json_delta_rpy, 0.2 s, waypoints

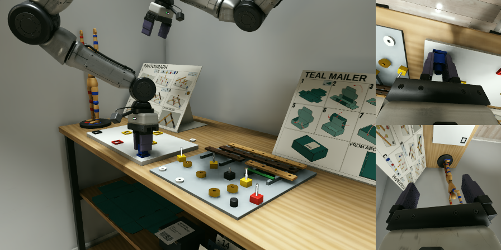R 494 237 396, 15 35 -93, -85 53 6, 94. L 153 259 47, -14 2 -99, 77 63 -10, 22. Camera -702 146 336, 97 -3 -25, -3 -100 -1

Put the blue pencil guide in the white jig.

{"right": {"position": {"x": 0.2, "y": -0.3, "z": -0.2}}, "left": {"position": {"x": 0.4, "y": 0.0, "z": -1.9}, "grip": 0.00}}
